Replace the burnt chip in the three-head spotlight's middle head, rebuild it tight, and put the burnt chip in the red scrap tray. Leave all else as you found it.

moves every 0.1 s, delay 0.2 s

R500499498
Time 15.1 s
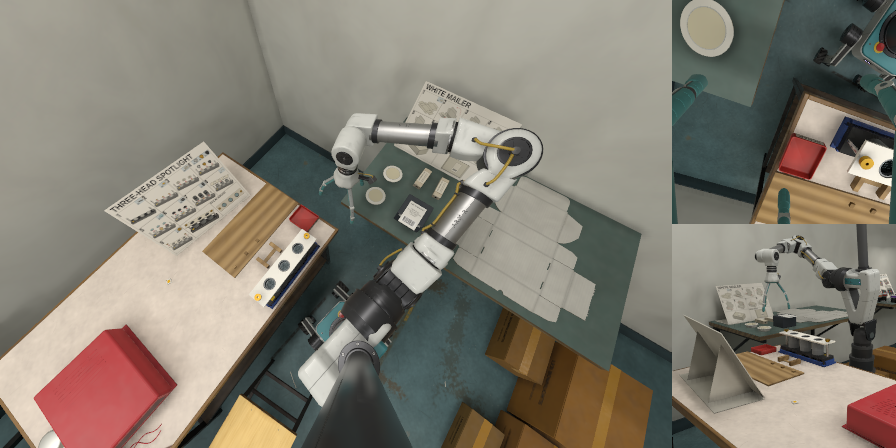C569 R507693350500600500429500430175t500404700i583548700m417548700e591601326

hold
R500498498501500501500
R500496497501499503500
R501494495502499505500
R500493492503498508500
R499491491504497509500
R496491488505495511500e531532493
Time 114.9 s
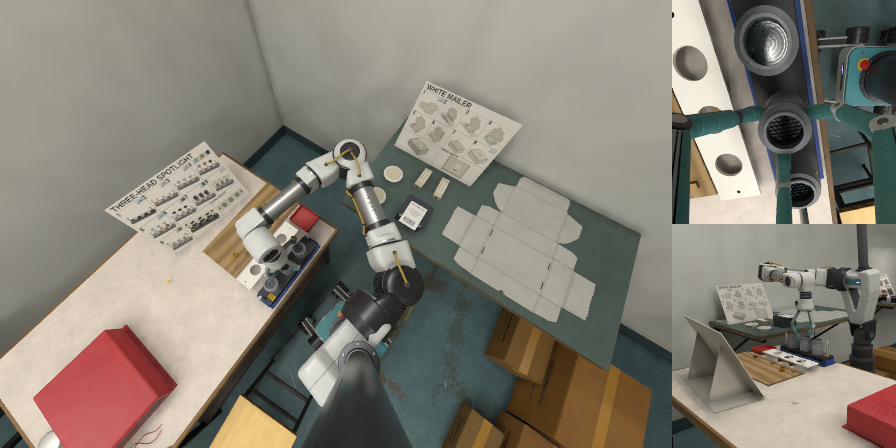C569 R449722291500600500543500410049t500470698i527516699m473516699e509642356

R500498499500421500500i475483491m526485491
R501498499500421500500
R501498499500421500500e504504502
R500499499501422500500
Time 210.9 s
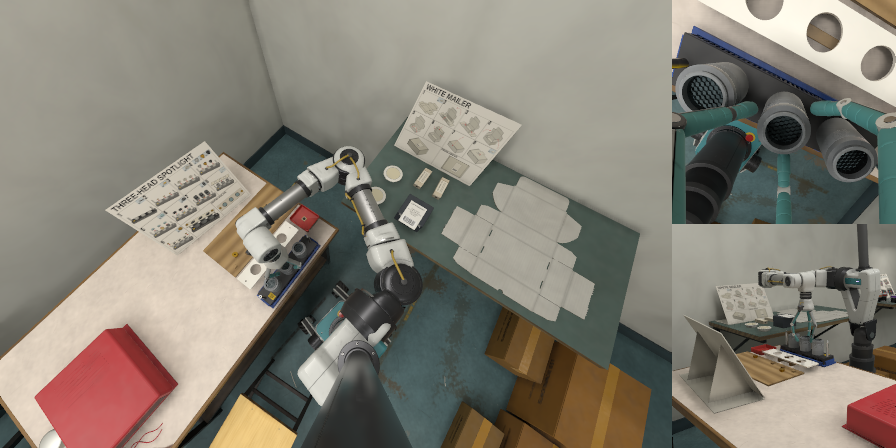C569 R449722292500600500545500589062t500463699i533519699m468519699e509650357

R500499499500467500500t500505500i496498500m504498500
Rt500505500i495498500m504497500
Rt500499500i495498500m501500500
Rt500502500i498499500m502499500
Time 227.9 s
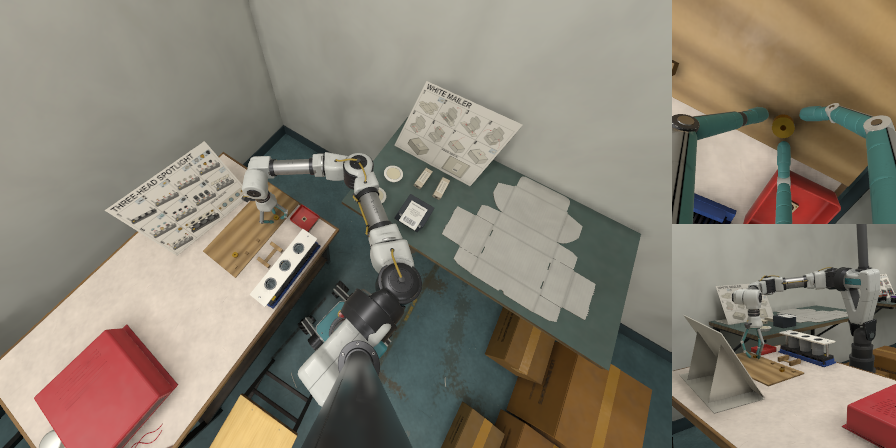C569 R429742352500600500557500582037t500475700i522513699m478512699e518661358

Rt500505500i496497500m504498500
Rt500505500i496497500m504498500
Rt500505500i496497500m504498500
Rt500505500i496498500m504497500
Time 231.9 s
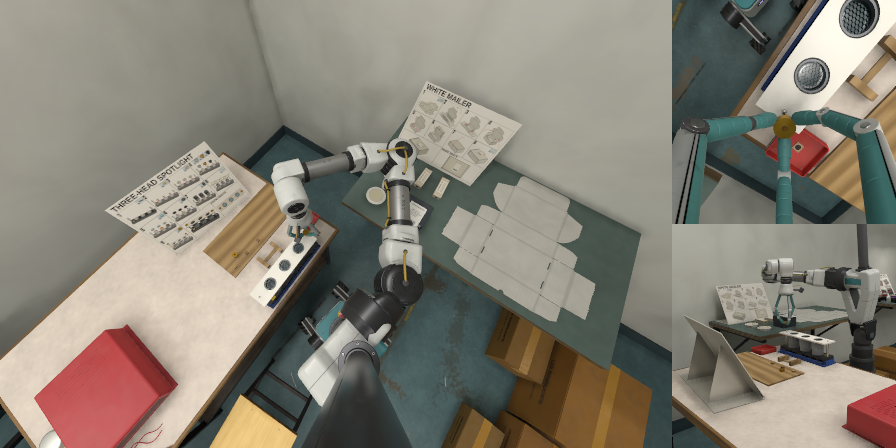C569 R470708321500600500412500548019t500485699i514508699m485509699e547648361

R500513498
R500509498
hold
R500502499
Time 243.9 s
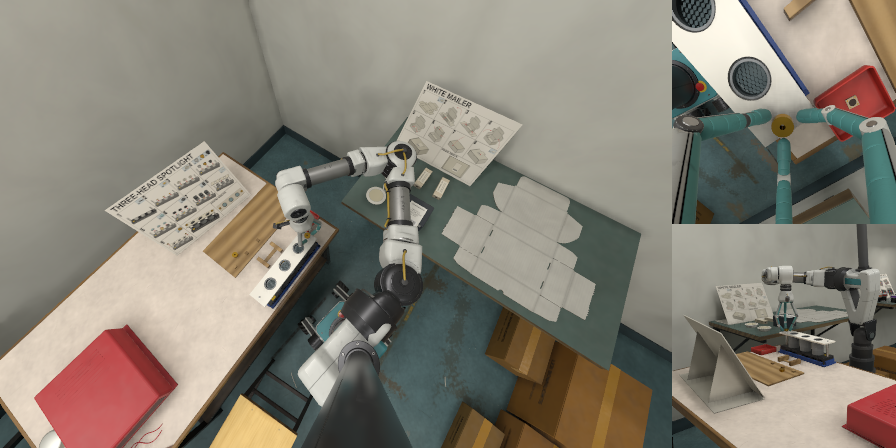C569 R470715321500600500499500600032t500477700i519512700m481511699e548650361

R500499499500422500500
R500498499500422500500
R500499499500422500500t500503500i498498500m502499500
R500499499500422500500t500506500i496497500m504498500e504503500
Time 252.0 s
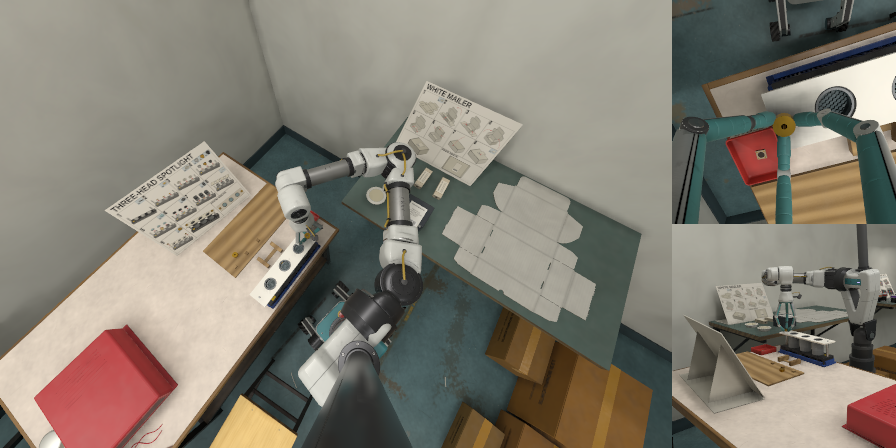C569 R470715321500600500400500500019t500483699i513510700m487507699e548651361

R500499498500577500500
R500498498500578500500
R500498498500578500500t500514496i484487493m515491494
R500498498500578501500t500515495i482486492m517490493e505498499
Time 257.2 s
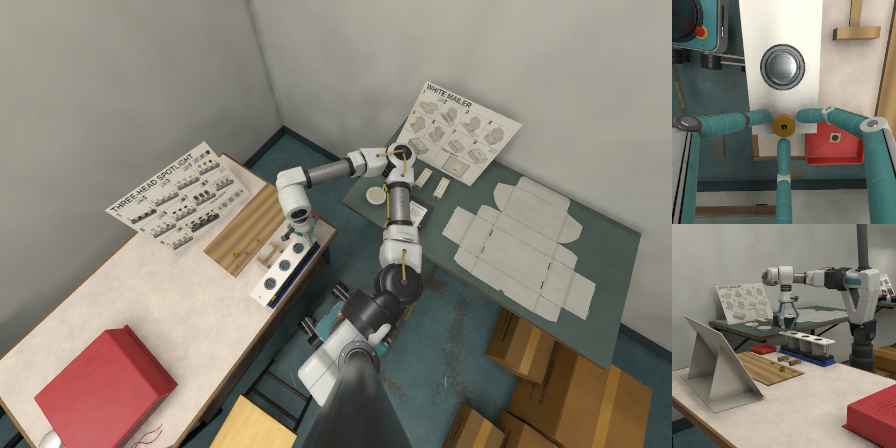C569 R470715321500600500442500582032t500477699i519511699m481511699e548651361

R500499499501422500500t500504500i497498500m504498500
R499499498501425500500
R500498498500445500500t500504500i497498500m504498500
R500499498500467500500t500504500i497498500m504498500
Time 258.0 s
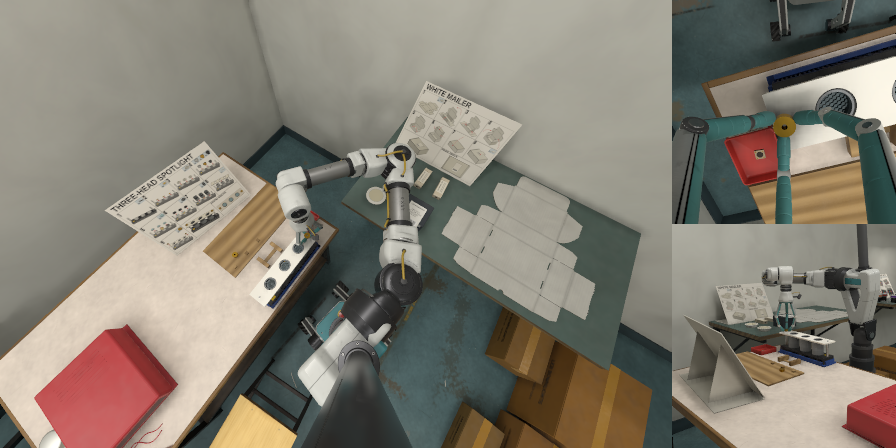C569 R470715321500600500401500484022t500483700i515510700m485508700e548652361

R500499499500504500500t500517493i478486490m524488489
R500499499500522500500t500518493i478486490m524487489
R500499499500544500500e502497499
R500498498500562500500i477486490
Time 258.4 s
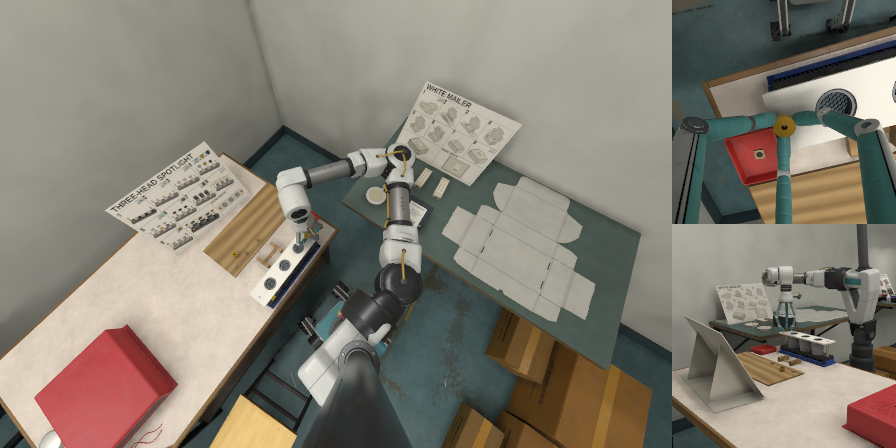C569 R470716321500600500401500489019t500485698i514508699m487508699e548652361

R500498498500570500500t500516494i476488490m522485490
R499498498500573500500m521485490
R499499498500574500500e504498500
R499499498500575500500
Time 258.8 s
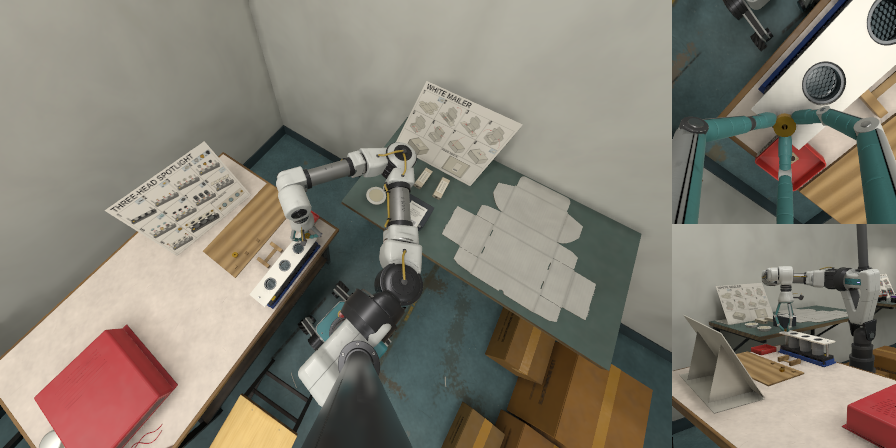C569 R470715321500600500416500554018t500484698i515507699m488508699e548651360

R499498498500575500500
R500498499500575500500
R499499499500575500500t500517494i477489490e505499500
R499499499500575500500
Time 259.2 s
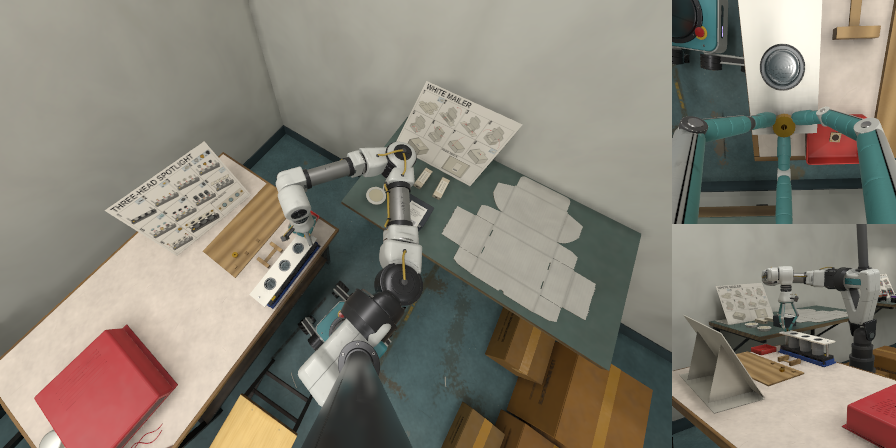C569 R470716321500600500480500598018t500484698i514508699m487507699e548651361

R499499499500575500500
R499499499500575500500e503497499
R500499499500575500500
R500498499501575500500
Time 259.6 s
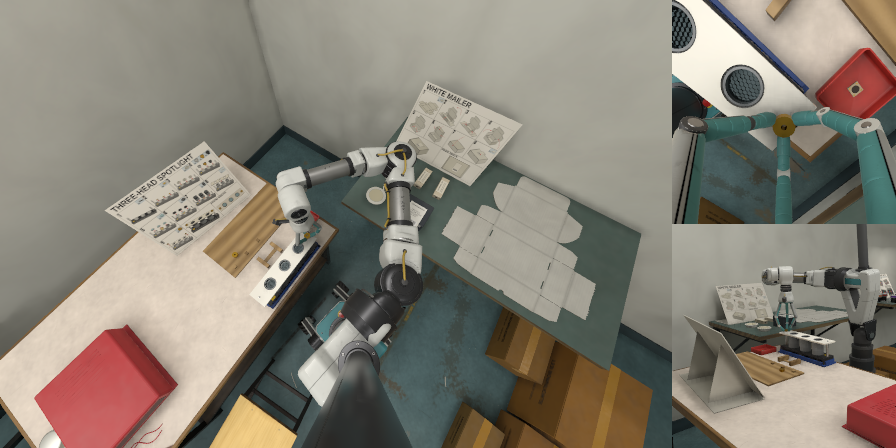C569 R470716321500600500556500583018t500484698i514508698m487507699e548650361

R500498499501573500500
R500499499501562500500
R500499499500549500500e503498499
R500499500500538500500
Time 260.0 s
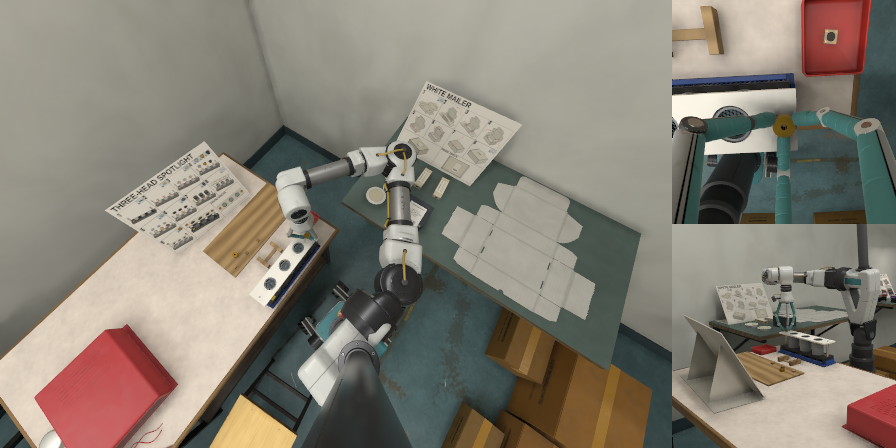C569 R470716321500600500598500520018t500484698i514508698m487507699e548650361

R500498500500533500500
R500498500500532500500
R500498499500531500500
R500499499500531500500
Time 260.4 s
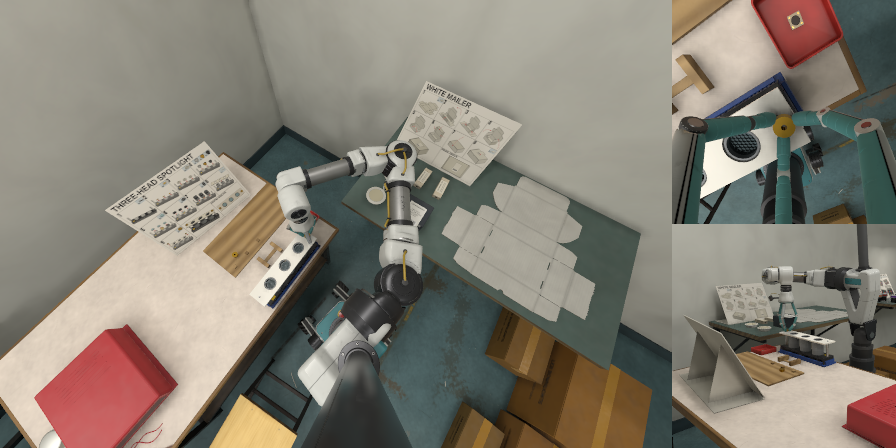C569 R470716321500600500598500480018t500484698i514508698m487507699e548649361

R500499499500531500500
R500498499501531500500
R500498499501531500500e503497500
R500498499501531500500
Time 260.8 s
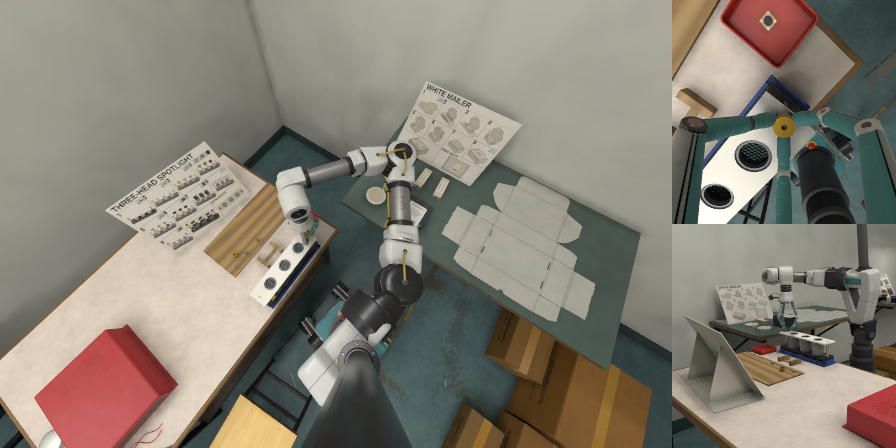C569 R470716321500600500586500449018t500484698i514508698m487508699e548649361

R500498499500531500500
R500498499500531500500
R500498499500530500500
R500498499500530500500
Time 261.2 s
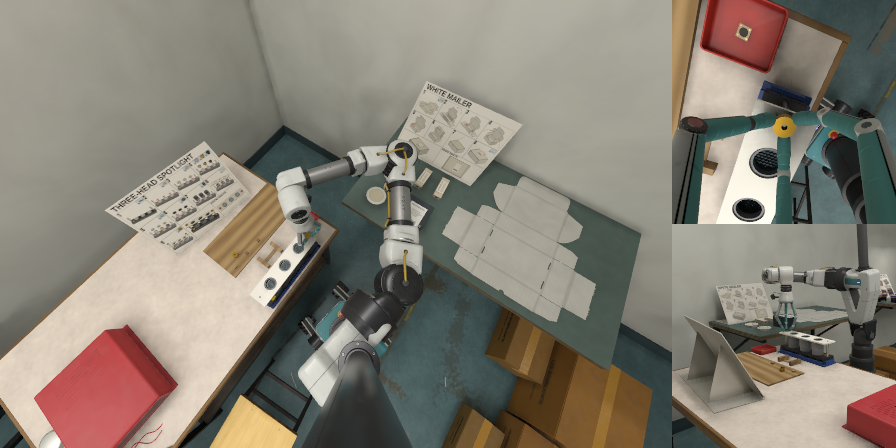C569 R470716321500600500565500424018t500485698i514508698m487508699e549648361

R500498499500530500500
R501498499500531500500
R501498499500531500500e504497499
R501498499500531500500
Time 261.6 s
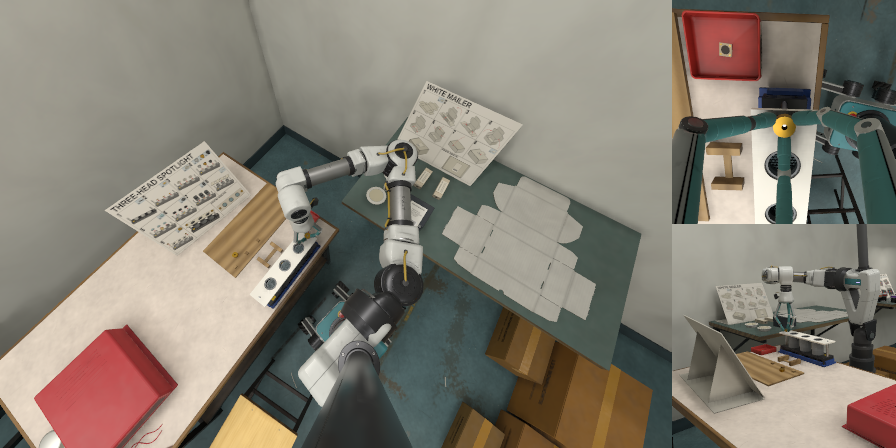C569 R470716321500600500537500407018t500485698i514508698m487508699e549648361

R500498499500531500500
R500499499500531500500
R501498499500530500500t500516495i476490490m522484490
R501498499500525500500
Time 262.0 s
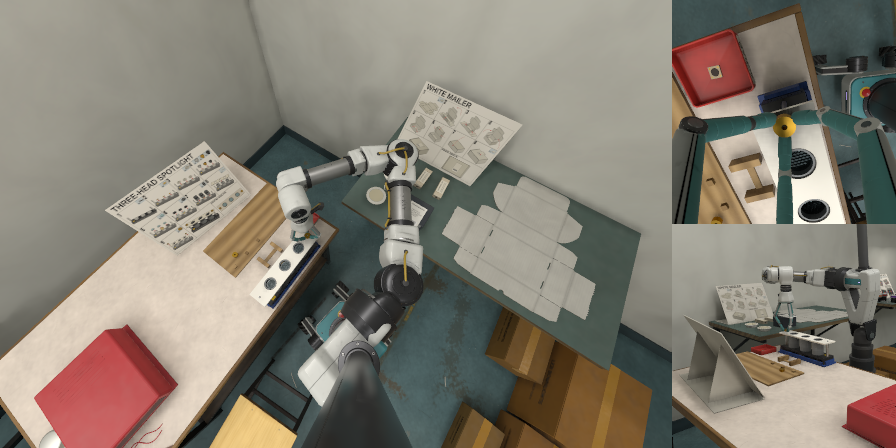C569 R470716321500600500505500400018t500485698i515507698m488509699e549648361

R501498499500519500500i474492490m520482490
R501499499500514500500
R500499499500499500500
Ri474493490m520480490
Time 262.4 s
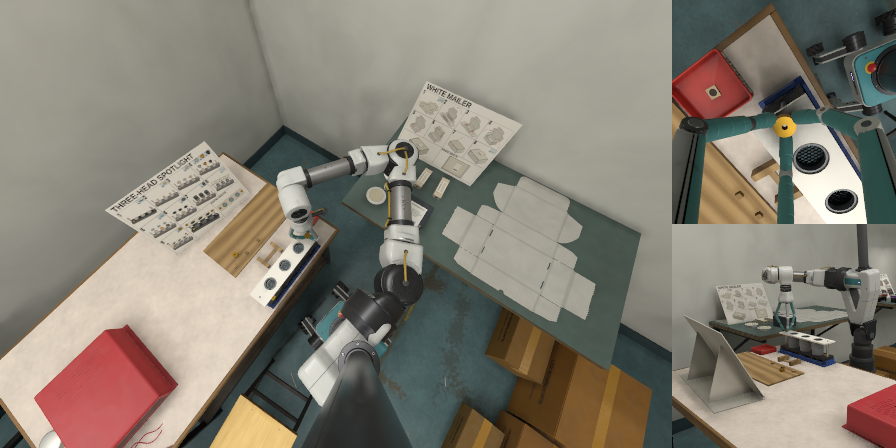C569 R470716321500600500481500402018t500485698i515507698m488510699e549648361

hold
hold
hold
Rt500513496i478493492m518484491
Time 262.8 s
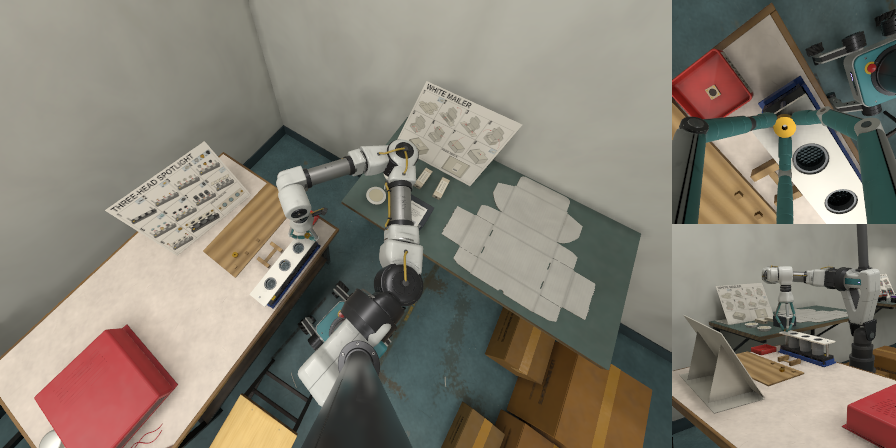C569 R470716321500600499486499401018t500485698i514508698m487509699e549648361

Rt500505498i490497497m507493497
Rt500499500i501500500m499500500
Rt500499500i501501500m499500500
Rt500498500i501501500m498500500
Rt500498500i501501500m498500500
R500499498t500495500i503503500m496502500
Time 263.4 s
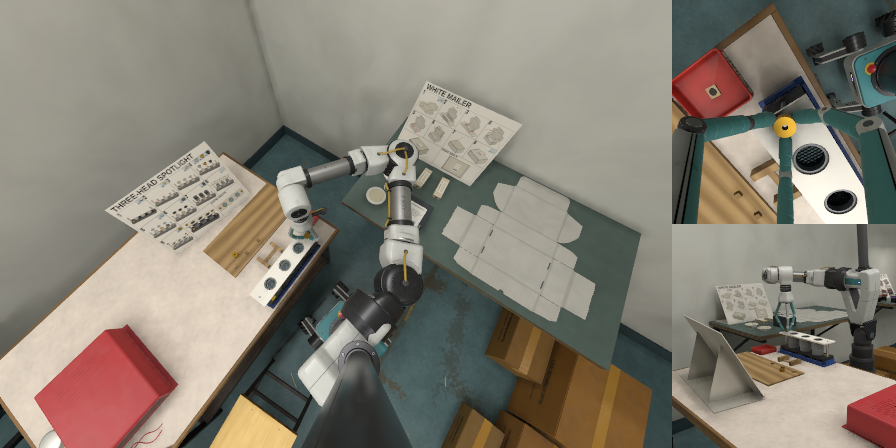C569 R470716321500600499486499401024t500483698i517509699m485510699e549648361

Rt500493501i506504500m493503500
Rt500494501
Rt500496501
hold
Rm499500500
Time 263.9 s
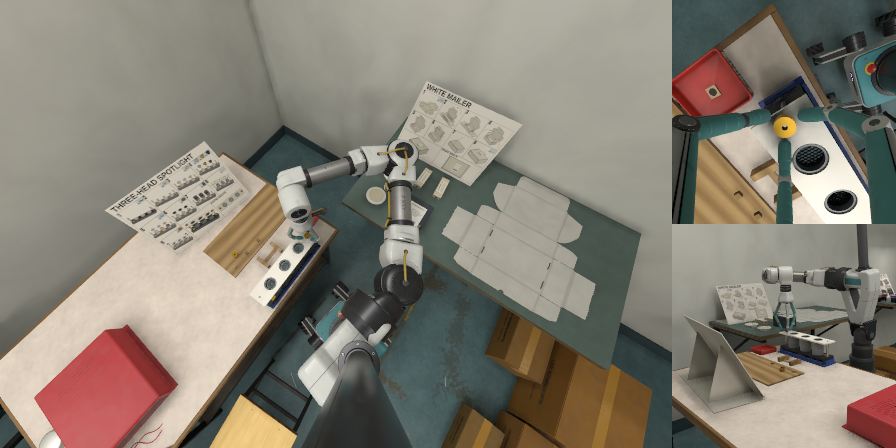C569 R470716321500600500485499401037t500475699i522512699m478513699e549648361

Rt500499500
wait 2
R500487498
R497476498501497500500
R480470495501483500500
R460472491501465499500
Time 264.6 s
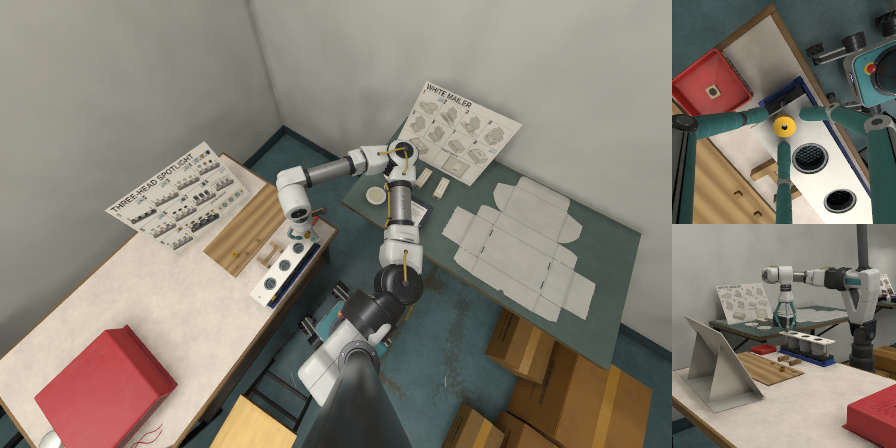C569 R470713321499600500486500401040t500474699i523513699m477513699e549647360

R439484488501448499500e434492499
R426495485501439499500e426496496
R420505484500435500500
R419511484500433500500
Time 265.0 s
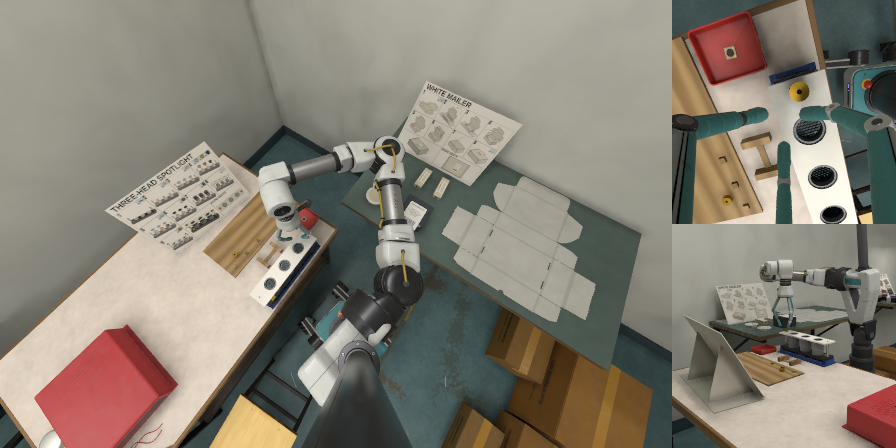C569 R455707318501600500530500405040t500474699i523513699m477513699e531644360

R419516484500432501500
R419519484500432501500
R420523484500432501500
R421526485500432501500
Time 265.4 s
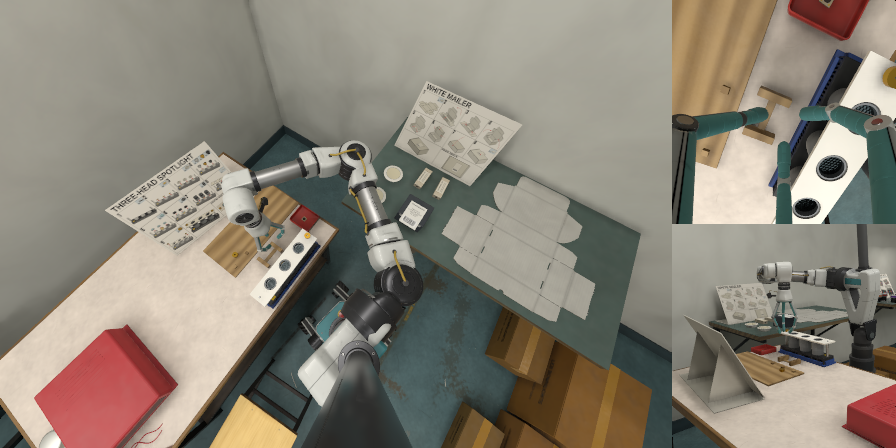C569 R430711314501600500585499448040t500474699i523513699m477513699e507646355

R423531485500432501500
R425534486500433502500
R432540487500435502500
R441543489501439502500
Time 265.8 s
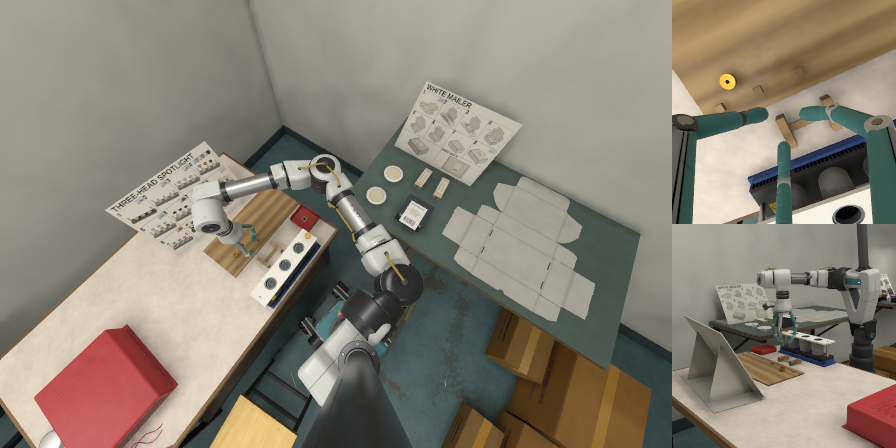C569 R406720310502600499598498518040t500474699i523513699m477513699e486651345

R457542492501449502500
R473535495501461502500
R487523498500476501500
R495512499
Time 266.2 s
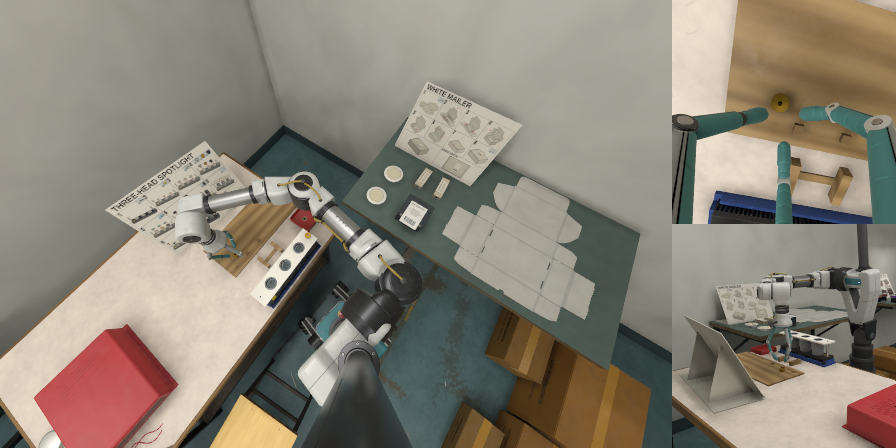C569 R391733307501600500572499569040t500474699i523513699m477513699e475657336

hold
hold
R500500499
hold
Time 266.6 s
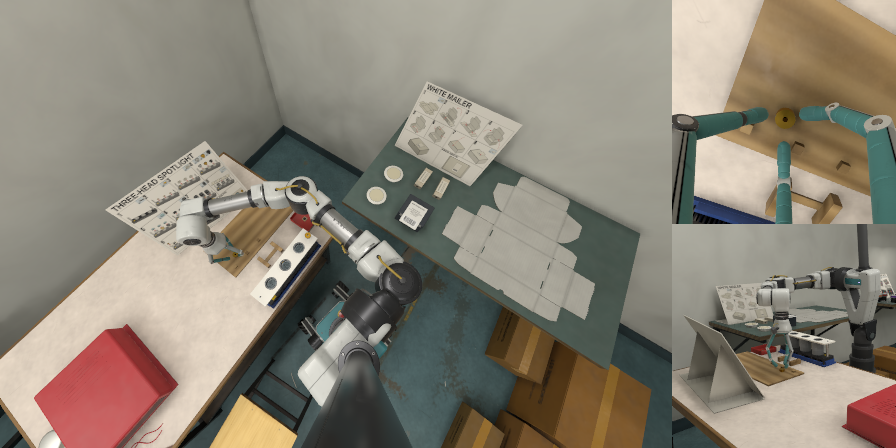C569 R389736307500600500564500577040t500474699i523513699m477513699e474659335

R500500499
R500505500
R500511501
R500515501
R500515501
hold
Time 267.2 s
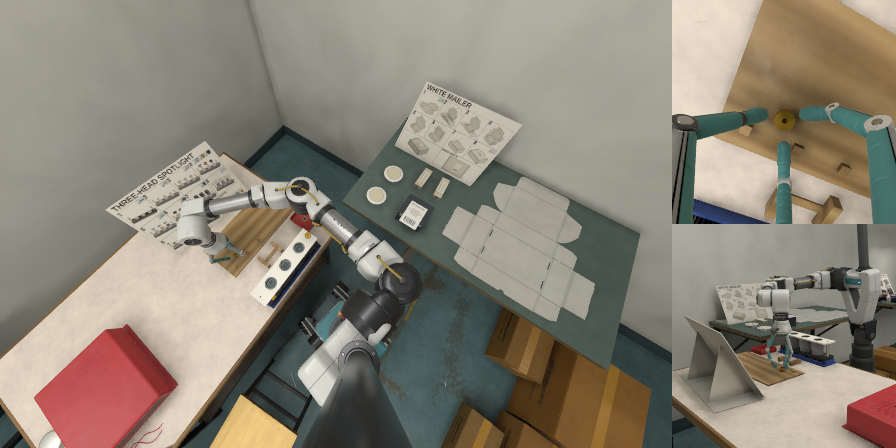C569 R389738308500600500565500576040t500474699i523513699m477513699e474660335

hold
hold
Rt500502500i498500500m502499500
Rt500505500i496499500m504498500
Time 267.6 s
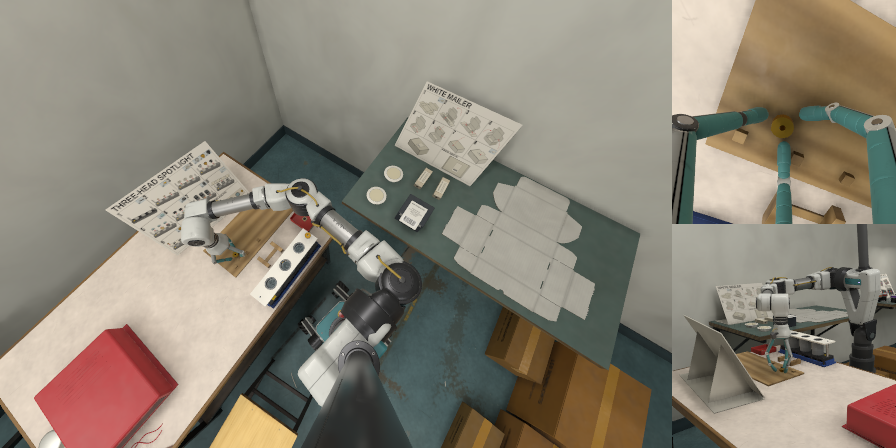C569 R389742308500600500565500576040t500474699i523513699m477513699e474662334

hold
Rt500505500i497498500m504498500
Rt500505500i497498500m504498500
Rm504498500
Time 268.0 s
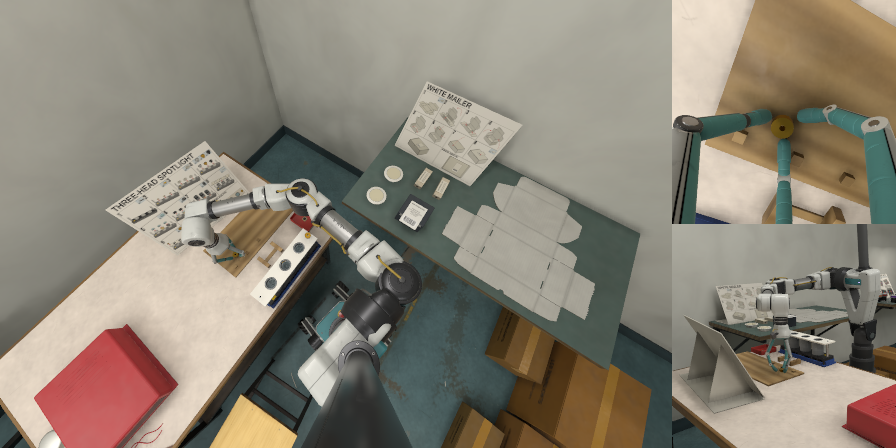C569 R389742308500600500565500576031t500479699i519512699m481511699e474662334

Rt500505500i497498500m504498500
Rt500500501i497498501m500499500
Rt500499500m499500500
Ri497498501
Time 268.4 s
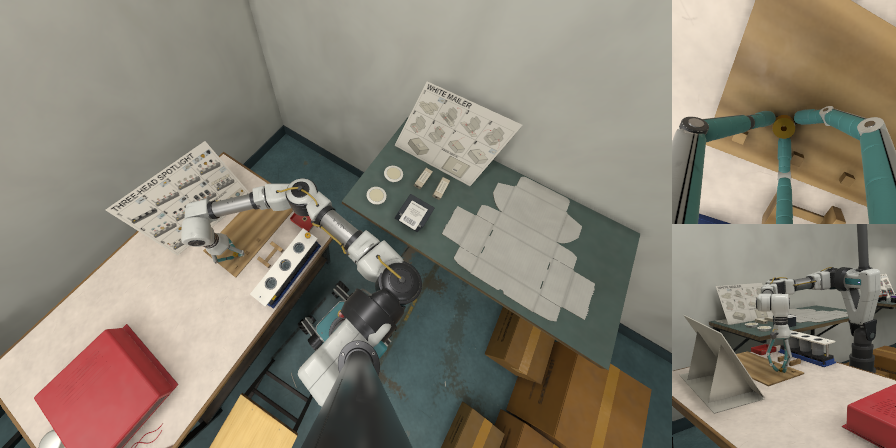C569 R389742308500600500565500576023t500483700i516509699m484510700e474662334

Ri495497500
Ri495497500
Rt500504499i496497498m504497499
Rt500508498i492495496m510494497
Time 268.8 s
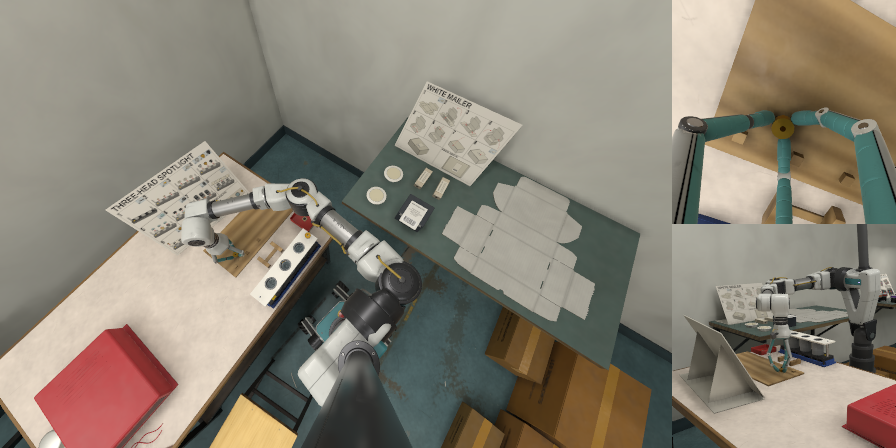C569 R389742308500600500565500576023t500481700i512507700m483510700e474662334

Rm509495497
Rt500508498i491495497m510494497
Rt500509497i490495496m512493496
Ri489495496
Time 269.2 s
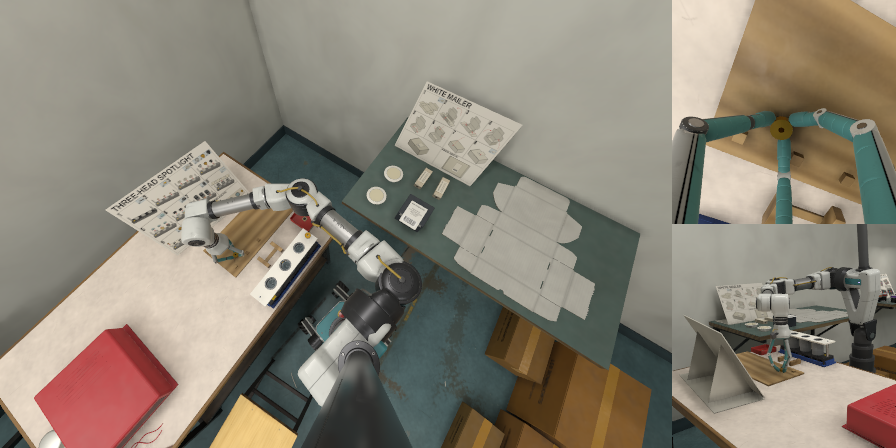C569 R389742308500600500565500576020t500483699i511506699m484510699e474662334

Rm513492495
hold
hold
R501488498500497500500
R502475497500491500500
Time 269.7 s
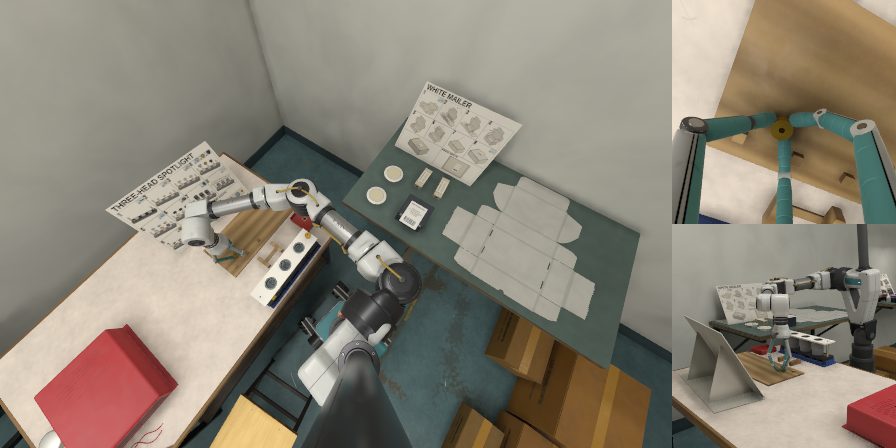C569 R389742308500600500565500576019t500484699i511507699m484510699e474662334

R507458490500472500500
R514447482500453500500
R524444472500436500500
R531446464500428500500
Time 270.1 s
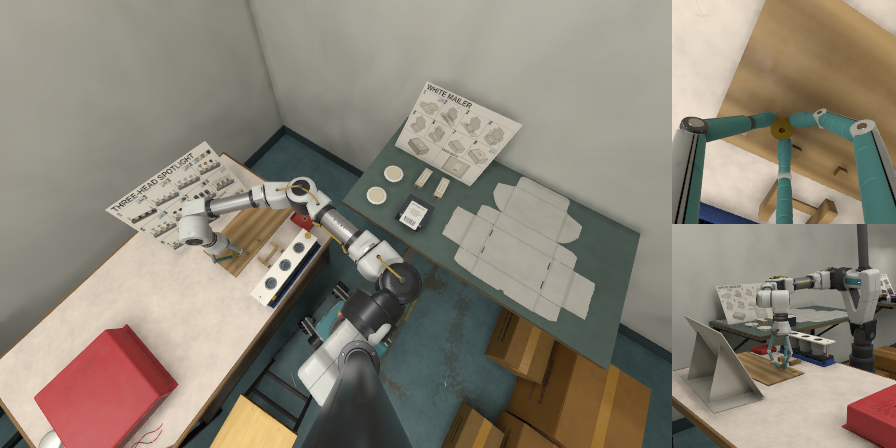C569 R390734307500600500552500585019t500484699i511507699m484510699e475657336

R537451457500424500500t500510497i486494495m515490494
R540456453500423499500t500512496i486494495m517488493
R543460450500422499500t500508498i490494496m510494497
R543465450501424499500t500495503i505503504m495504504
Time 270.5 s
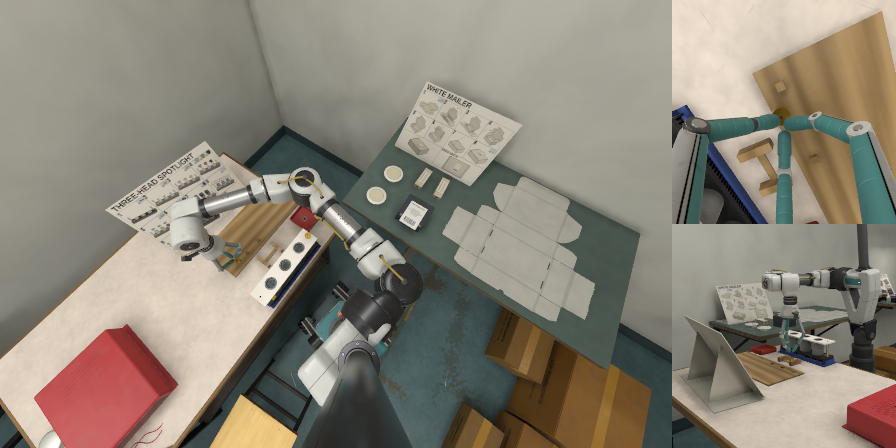C569 R399718296499600500480500598000t500492697i503502696m493503696e478649339

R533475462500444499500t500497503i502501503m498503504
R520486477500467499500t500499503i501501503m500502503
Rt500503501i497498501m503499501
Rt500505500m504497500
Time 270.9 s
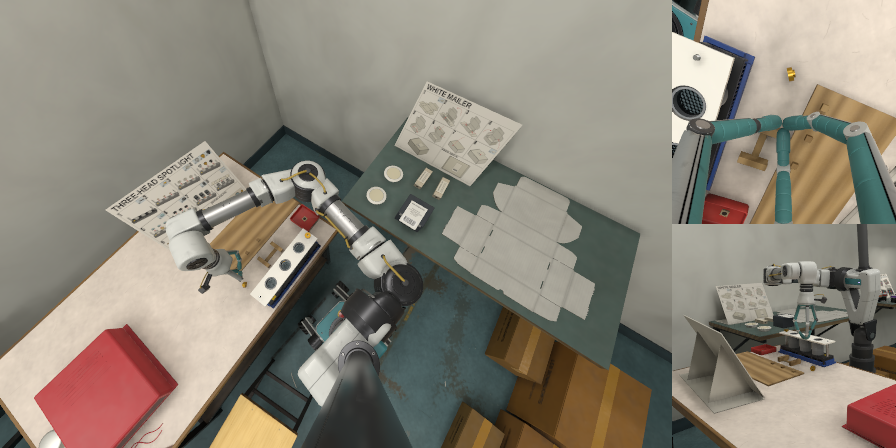C569 R411708283499600501419499558006t500489699i506503699m491505699e479645339

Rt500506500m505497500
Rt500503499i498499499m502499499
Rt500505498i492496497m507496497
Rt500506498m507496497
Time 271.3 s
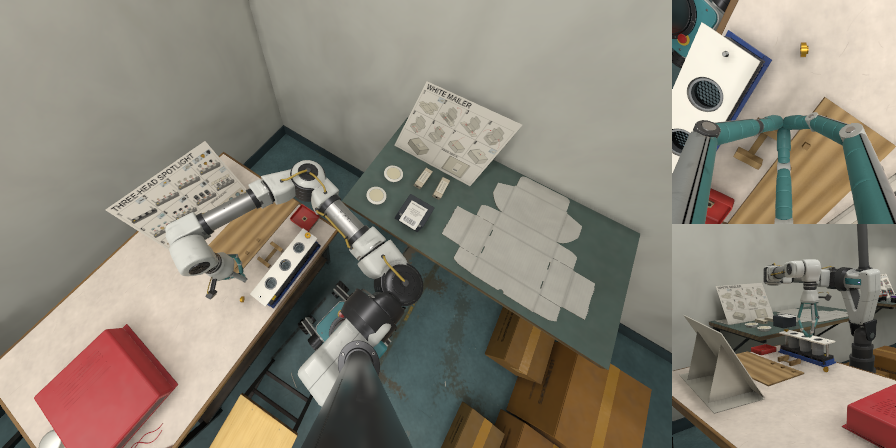C569 R412707281500600500415500553000t500493700i505503701m494503700e479645339

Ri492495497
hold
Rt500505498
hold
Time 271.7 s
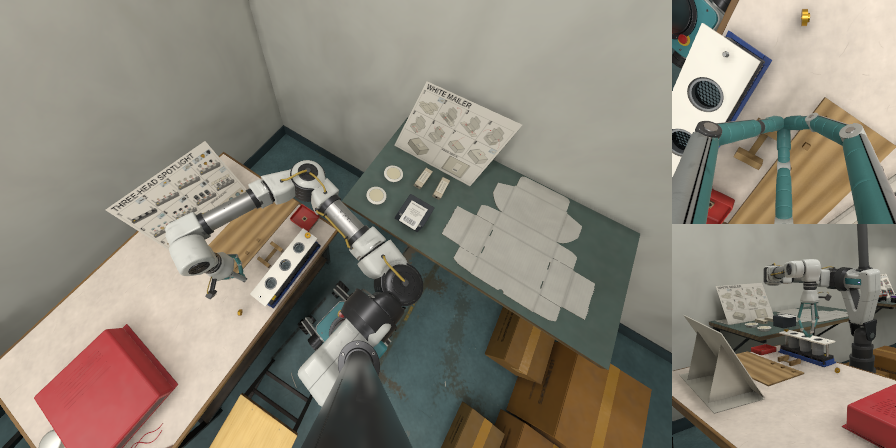C569 R412707281500600500415500553000t500494700i504503700m494503700e479645339

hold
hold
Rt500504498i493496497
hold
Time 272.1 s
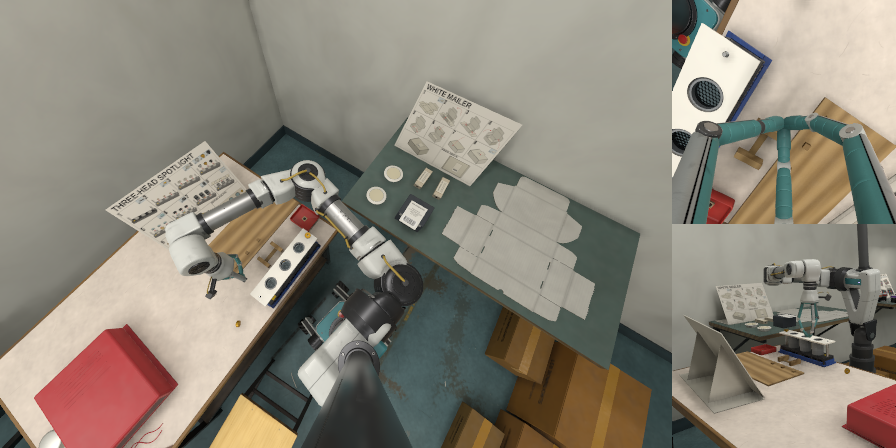C569 R412707281500600500415500553000t500494700i504503700m494503700e479645339

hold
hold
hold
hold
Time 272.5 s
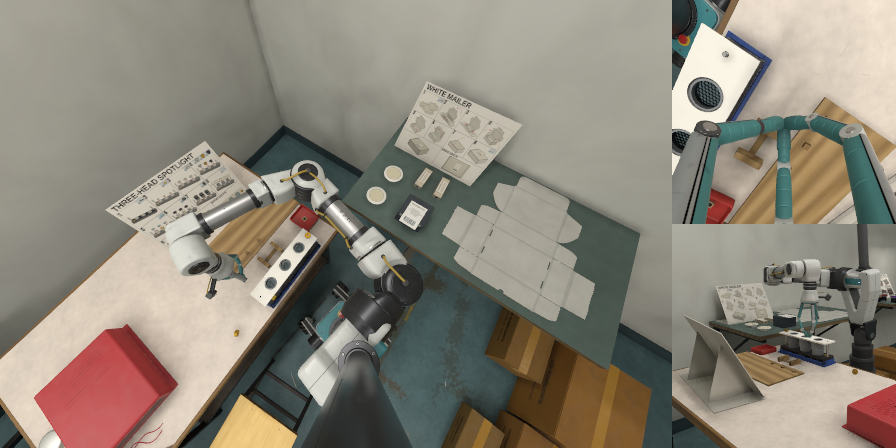C569 R412707281500600500415500553000t500494699i504503700m494503700e479645339

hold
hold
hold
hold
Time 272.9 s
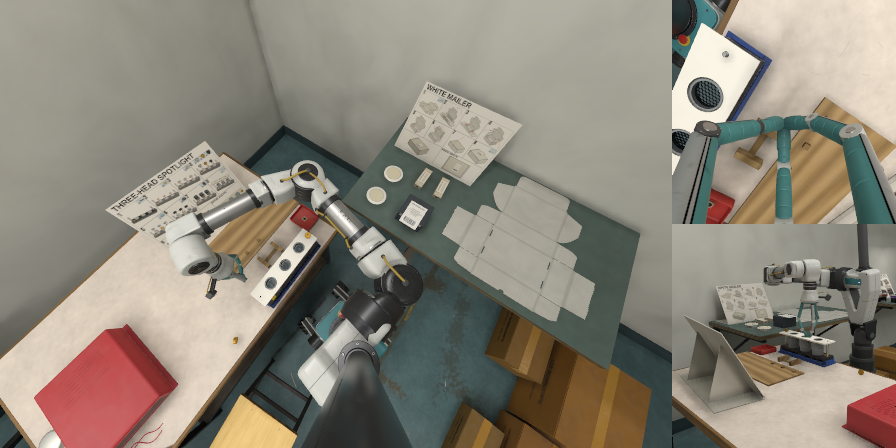C569 R412707281500600500415500553000t500494699i504503700m494503700e479645339

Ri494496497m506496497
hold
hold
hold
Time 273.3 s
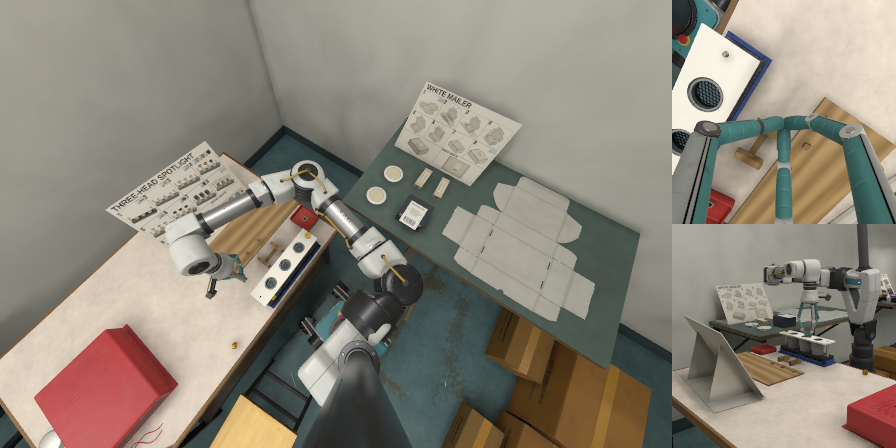C569 R412707281500600500415500553000t500494699i504502700m494503700e479645339

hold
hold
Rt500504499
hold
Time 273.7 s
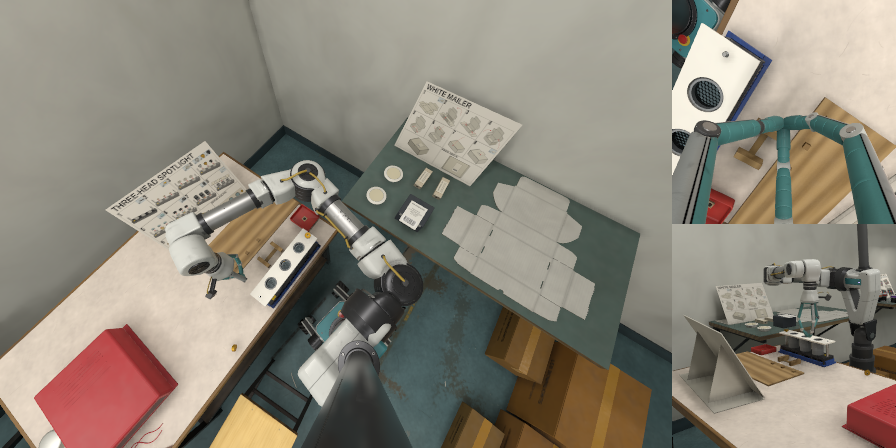C569 R412707281500600500415500553000t500494699i504502700m495503699e479645339

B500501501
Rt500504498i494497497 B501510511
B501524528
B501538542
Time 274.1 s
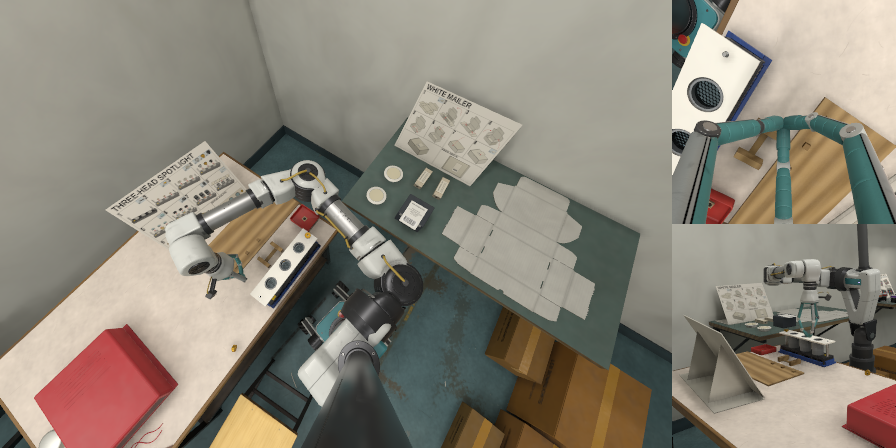C569 R412707281500600500415500553000t500494700i504502700m494502699e477645338

Ri494497498m505497498 B501543547
B502536540
B501519523
hold
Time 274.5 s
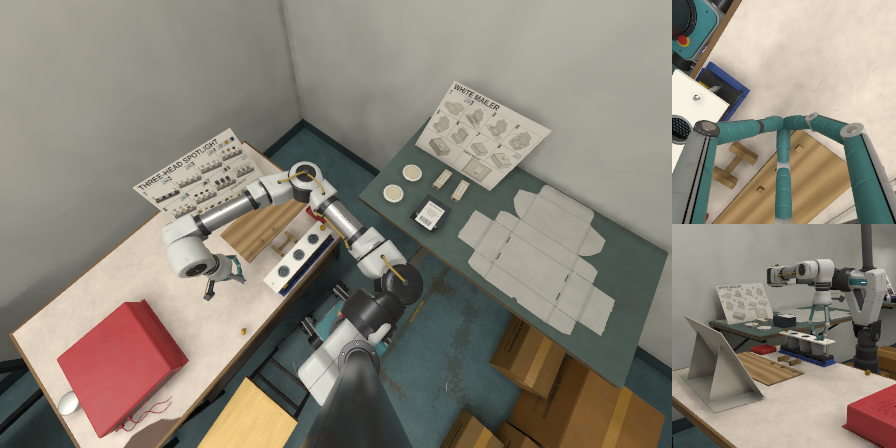C569 R410707279500600500415500553000t500494699i504502700m495502699e473645335

hold
hold
hold
hold
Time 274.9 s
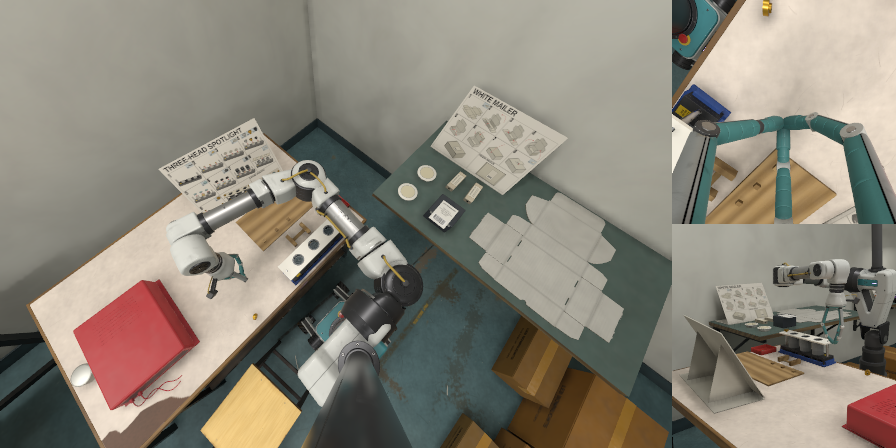C569 R414707283500600500415500553000t500494699i504502700m494502699e482645342

hold
hold
hold
hold
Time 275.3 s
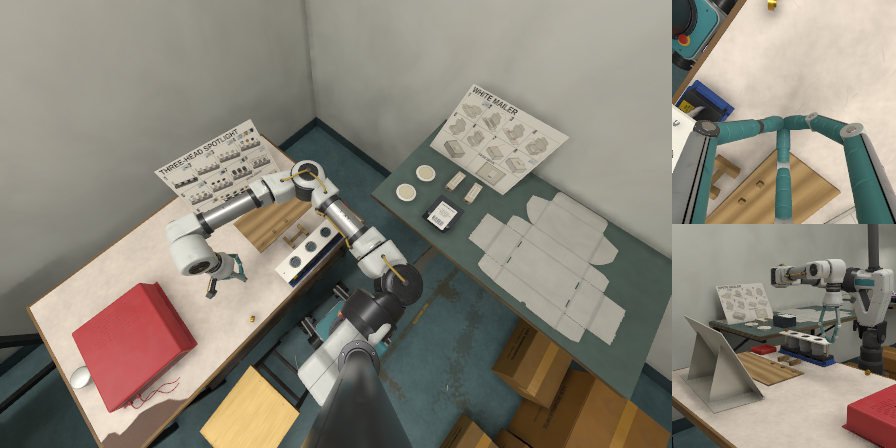C569 R412707281500600500415500553000t500494699i504502700m494502699e478645339

hold
R501504488500497500500t500502499i496498498m504498498
R501510476500493500500t500493500i504503499m496502499
R501518461500489500500t500482500i516510500m485509500
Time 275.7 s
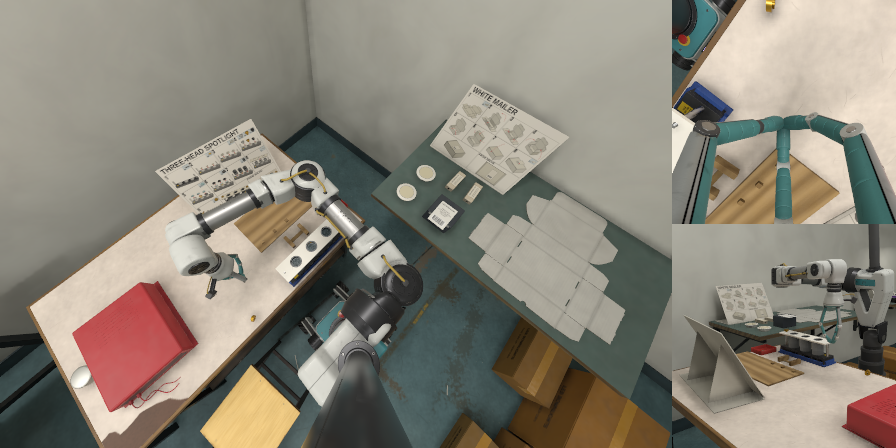C569 R412707281500600500415500553000t500494699i504502700m494502699e479645339

R501523451500486500500t500478500i521513500m480511500
R502526444500484500500
R502527442500483500500
R502527441500483500500i502501500m498502500
